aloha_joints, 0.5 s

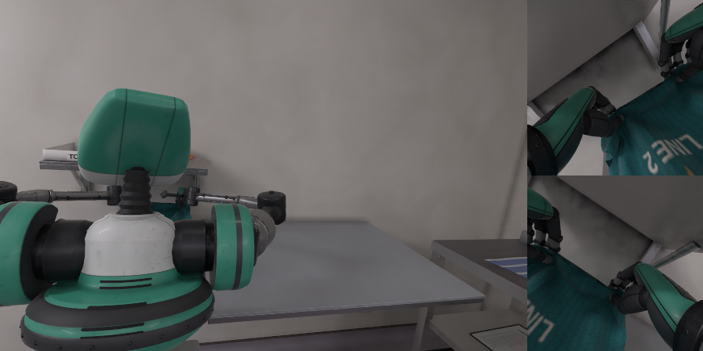R joints 108 38 -97 92 23 -46 87, 735 -78 953, 56 17 -81, 82 3 57, 3, tips 13 43 123, 25 58 126, 4 63 127, -12 57 120, -28 54 109. L joints 112 38 -103 92 23 -37 86, 736 74 953, 56 -19 -81, -80 14 -59, 0, tips 23 -46 122, 15 -60 126, 3 -54 125, -12 -49 122, -28 -52 109. Torso joints 157. Base. Camera -538 -99 1354, 95 -26 -19, -25 -96 9
[1.949, 0.670, -1.797, 1.598, 0.401, -0.654, 1.498, 0.00, 0.023, -0.046, 0.122, 0.015, -0.060, 0.126, 0.003, -0.054, 0.125, -0.012, -0.049, 0.122, -0.028, -0.052, 0.109, 1.881, 0.656, -1.699, 1.609, 0.397, -0.803, 1.518, 0.03, 0.013, 0.043, 0.123, 0.025, 0.058, 0.126, 0.004, 0.063, 0.127, -0.012, 0.057, 0.120, -0.028, 0.054, 0.109, 0.157, 0.000, 0.000, 0.000]

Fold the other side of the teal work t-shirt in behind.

[1.931, 0.545, -1.833, 1.360, 0.560, -0.558, 1.400, 0.00, 0.020, -0.071, 0.108, 0.019, -0.037, 0.117, 0.004, -0.046, 0.121, -0.012, -0.049, 0.122, -0.028, -0.052, 0.109, 1.878, 0.539, -1.745, 1.370, 0.542, -0.685, 1.422, 0.00, 0.019, 0.071, 0.109, 0.020, 0.039, 0.118, 0.004, 0.050, 0.121, -0.012, 0.057, 0.121, -0.027, 0.054, 0.109, 0.157, 0.000, 0.000, 0.000]
